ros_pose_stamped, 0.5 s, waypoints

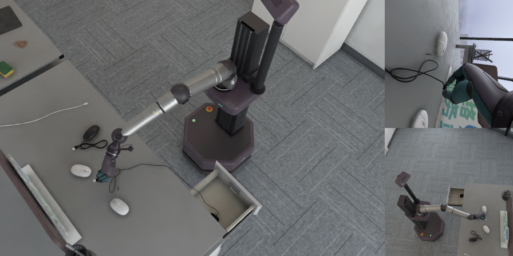R 910 14 824, 71 -27 -65, 37 93 2, 4, tips 15 32 124, 16 58 126, 7 44 67, -10 42 60, -21 40 54. Camera 1077 769 2449, -37 -36 -86, -74 67 4
pose: {position: {x: 0.9096, y: 0.0142, z: 0.8243}, orientation: {x: 0.177, y: 0.892, z: -0.071, w: 0.410}}
gripper: {position: 0.0042}
thumb: {thumb_x: 0.0153, thumb_y: 0.0319, thumb_z: 0.1244}
index: {index_x: 0.0160, index_y: 0.0585, index_z: 0.1260}
middle: {middle_x: 0.0066, middle_y: 0.0439, middle_z: 0.0668}
ring: {ring_x: -0.0098, ring_y: 0.0417, ring_z: 0.0599}
little: {little_x: -0.0213, little_y: 0.0402, little_z: 0.0540}

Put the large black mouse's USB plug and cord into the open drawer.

pose: {position: {x: 0.8676, y: 0.0227, z: 1.0251}, orientation: {x: 0.217, y: 0.865, z: -0.110, w: 0.438}}
gripper: {position: 0.0000}
thumb: {thumb_x: 0.0155, thumb_y: 0.0367, thumb_z: 0.1230}
index: {index_x: 0.0162, index_y: 0.0530, index_z: 0.1239}
middle: {middle_x: 0.0066, middle_y: 0.0442, middle_z: 0.0661}
ring: {ring_x: -0.0099, ring_y: 0.0418, ring_z: 0.0600}
little: {little_x: -0.0208, little_y: 0.0405, little_z: 0.0532}
